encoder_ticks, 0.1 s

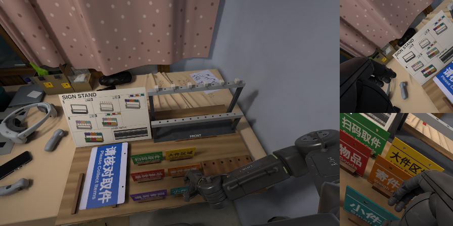R joints 52 46 -119 123 -3 -64 118, 296 -111 138, -14 21 -97, 99 0 -14, 20, tips 13 23 105, 20 55 105, 5 55 105, -8 34 55, -18 33 50. L joints 72 135 -45 141 114 -64 16, 266 385 582, 0 0 -100, -100 0 0, 81, tips 13 10 103, 18 -89 104, 3 -90 105, -11 -90 102, -24 -88 86. Torso joints 914. Base. Head -8 50. Camera 127 -10 820, 64 -9 -77, -14 -99 0
2644,2577,693,3452,2016,1323,3391,20,13,23,105,20,55,105,5,55,105,-8,34,55,-18,33,50,2867,3579,1540,3650,3344,1326,2226,81,13,10,103,18,-89,104,3,-90,105,-11,-90,102,-24,-88,86,914,0,0,2048,1956,2617

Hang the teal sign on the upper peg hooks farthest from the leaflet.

2631,2571,695,3432,2005,1333,3396,20,12,22,104,20,56,105,5,56,105,-8,34,56,-18,33,50,2867,3579,1540,3650,3344,1326,2226,81,13,10,103,18,-89,104,3,-90,105,-11,-90,102,-24,-88,86,914,0,0,2048,1956,2617
